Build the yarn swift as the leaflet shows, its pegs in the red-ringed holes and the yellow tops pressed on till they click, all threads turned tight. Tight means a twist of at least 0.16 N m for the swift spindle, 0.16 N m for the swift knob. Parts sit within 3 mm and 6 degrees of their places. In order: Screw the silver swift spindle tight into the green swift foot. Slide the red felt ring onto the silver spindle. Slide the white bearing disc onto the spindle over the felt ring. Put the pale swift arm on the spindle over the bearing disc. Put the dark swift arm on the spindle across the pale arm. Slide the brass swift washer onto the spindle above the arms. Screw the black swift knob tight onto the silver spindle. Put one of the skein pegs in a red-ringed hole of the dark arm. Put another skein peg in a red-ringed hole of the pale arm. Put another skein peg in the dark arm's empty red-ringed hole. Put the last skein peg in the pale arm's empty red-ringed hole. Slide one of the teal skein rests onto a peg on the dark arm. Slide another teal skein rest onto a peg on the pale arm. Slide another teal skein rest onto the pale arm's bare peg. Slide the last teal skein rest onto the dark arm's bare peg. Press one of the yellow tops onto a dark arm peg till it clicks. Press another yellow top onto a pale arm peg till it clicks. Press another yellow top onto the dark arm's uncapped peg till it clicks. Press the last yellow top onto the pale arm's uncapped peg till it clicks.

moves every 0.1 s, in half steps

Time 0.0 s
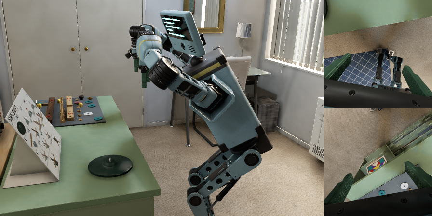C518 R466591717501600500489500401110e512556775 L483591628501600500512500599110e502562557

hold
R500494500e492510501 L500494500e487510502
R502480500e479520503 L502482500e468524509
R502464500500500502500e474516500 L502466500e459522515
R500452500e477504494 L500452500500500502500e469502517
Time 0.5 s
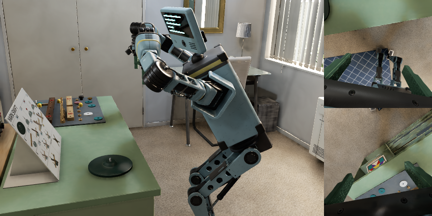C518 R467585717500600500489500401110e508559776 L483585628500600500512500599110e497565559

R500442498e480492486 L500442500e487474514
R502448498e486484487 L502448500e501460506
R502452500e493474491 L502452500e506456503
R500456500e501466494 L500458500e508456501
R500458500e505462495 L500458500e508458501
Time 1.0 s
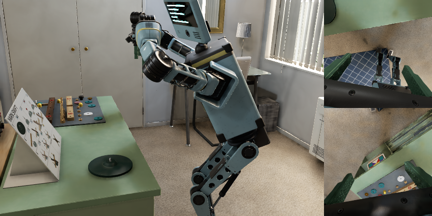C518 R467572717500600500489500401110e506553773 L483573628499600500512500599110e496555561

R500464500e507462495 L500462500e508460501
R498472500e507468497 L498472500e506468501
R496488499500500498500e504476499 L496488499500500498500e507476497
R496502499 L496500499
hold
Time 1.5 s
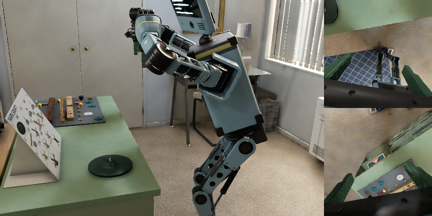C518 R466567717501600500489500401110e507546772 L483567628501600500512500599110e498548561

R500504502 L500502500
hold
hold
B501500502
B504499509
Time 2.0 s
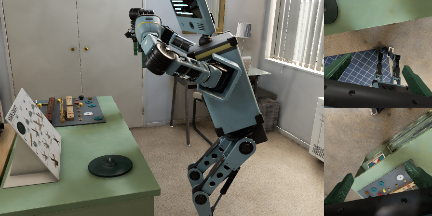C518 R466567717501600500489500401110e507546772 L483567627500600500511500599110e498548561

B507498519
B511498529
B516497538
B519497546
B522496554
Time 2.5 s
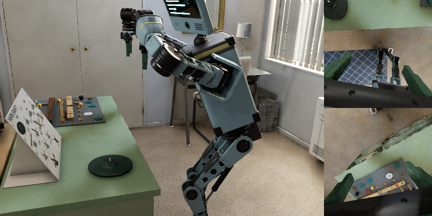C518 R453567703501600500502500400110e489546765 L481567617500600500498500600110e505548554

B525496562
B528496568
B530496573
B531495577
B532495580
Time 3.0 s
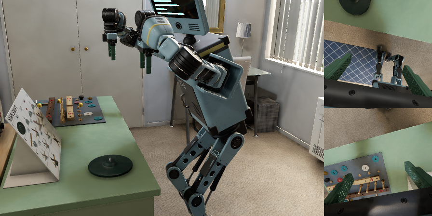C518 R433567671501600500529500404110e453546741 L483567595500600500472500596110e522548541

B534495582
B534496582
B533496581
B532495579
B531495576
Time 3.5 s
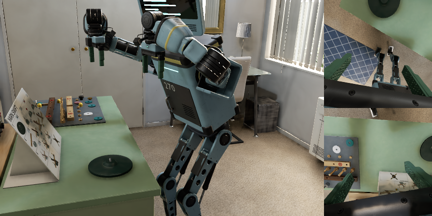C518 R422567629501600501556500417110e419546702 L492567572500600501444499583110e546548532

B529496571
B526496566
B524496559
B521496551
B518497543
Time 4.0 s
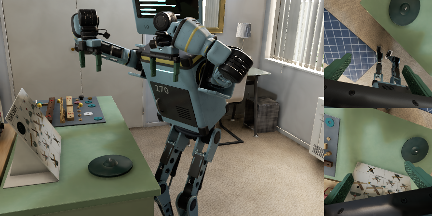C518 R422567597500600501573500432110e403546665 L503567557500600501427500569110e565548530

B514498535
B510498526
B506499516
hold
hold
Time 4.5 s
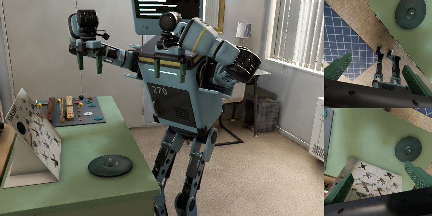C518 R424567588500600501578500437110e399546652 L507567553500600501423500563110e572548531

R500500502 L502500500 B500500500
R490506510500504500500e493494519 L513500496e518496503
R478512523498508502460e485488540 L526500492e539488509
R462522544498514502460e476482571 L547498488e564486515
R446530564500520500460e474480593 L566498483e582490520
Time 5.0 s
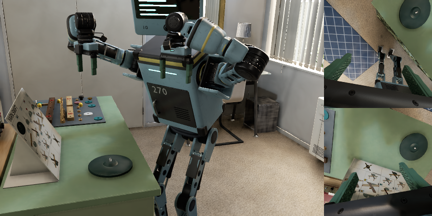C518 R418571595499600500572500431081e396544660 L515567551500600500423500563110e580546532

R435534574500524500460e476486605 L577498479e586500521
R432538576500526500471e475506599 L577500477e578514519
R432540578500526498500e476526593 L577500477e576518521
R430540577500524498500e479536590 L577502477e576516527
R432540578500524500500e485538585 L570500480e572506533
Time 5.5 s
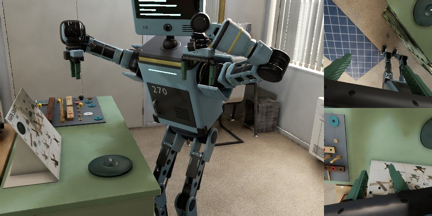C518 R399581615500600499555499416045e390547686 L535567545500600500423499563110e602549538

R432540578500526500500e490538583 L560500484500500500500e561502535
R430540579502526500500 L543500487e540502525
R430538579502526500500 L526500492e524500516
R430538577500526500500 L511498496e509496508
R432540578500526500500 Le502498502
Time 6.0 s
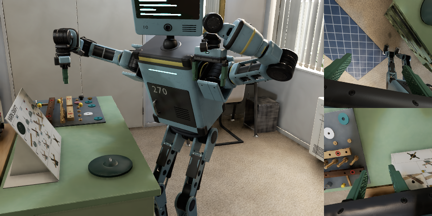C518 R381592637501600499533499405045e389557708 L544567543500600500423499563110e612549544

R432540578500526502500
R432540576502524502500
R432538576500524500500
R432540578500526500500
R432540578500526500500
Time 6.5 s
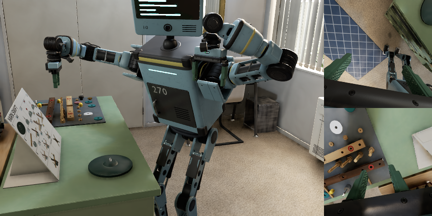C518 R363603658500600500509499400045e393567724 L544567543500600500423500563110e612549544

R432540578502526500500
R430540577502526500500
R432540578500526502500
R432540578500524502500
R432538578500524500500
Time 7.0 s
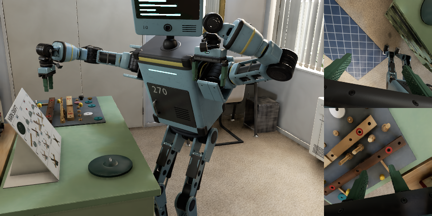C518 R345614679500600500486500401045e397572732 L544567543500600500423500563110e612549544

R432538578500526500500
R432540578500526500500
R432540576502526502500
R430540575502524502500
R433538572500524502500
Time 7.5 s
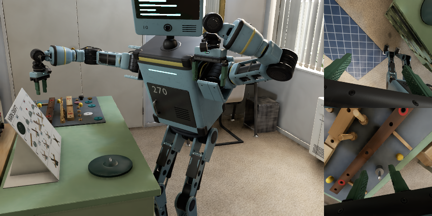C518 R329623698500600500465500406045e397574732 L544567543500600500423500563110e612549544

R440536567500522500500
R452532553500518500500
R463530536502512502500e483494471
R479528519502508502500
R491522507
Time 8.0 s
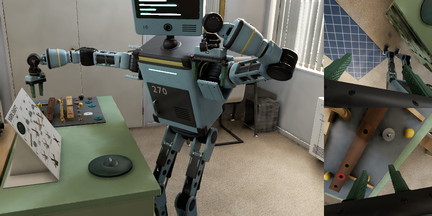C518 R317632711500600500451500413045e393573724 L544567543500600500423500563110e612549544

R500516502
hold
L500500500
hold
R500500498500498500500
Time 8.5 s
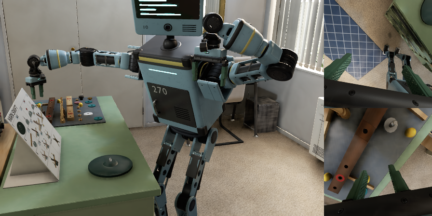C518 R317634711500600500451500413045e393574724 L544567543500600500423500563110e612549544

R504498489500492500500
R512494480500486500500
R520490467500476500500
R526488458500470500500
R527488452500466500500
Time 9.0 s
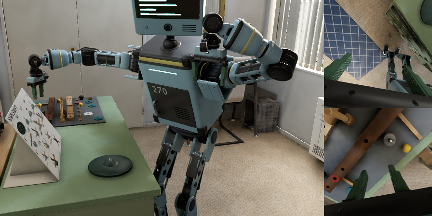C518 R322632703500600500469500405045e394573727 L544567543500600500423500563110e612549544

R526488454500466500500
R526488454500466500500
R526488454498468500500
R523496461498472500500
R517504470500478500500
